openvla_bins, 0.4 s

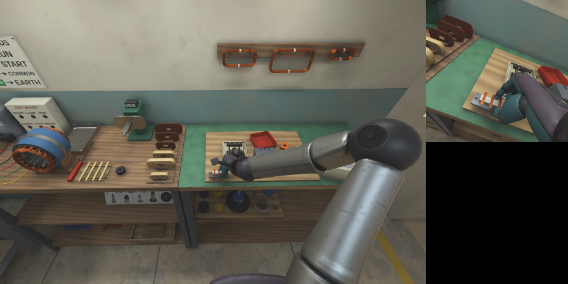R 36 133 847, -33 64 70, 5 -73 69, 3, tips 15 33 124, 16 58 126, 6 45 63, -10 43 56, -22 42 51. Camera 731, 0 -72 -69

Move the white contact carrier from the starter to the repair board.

127 137 136 126 129 129 0 128 128 128 128 128 128 128 128 128 128 128 128 128 128 128
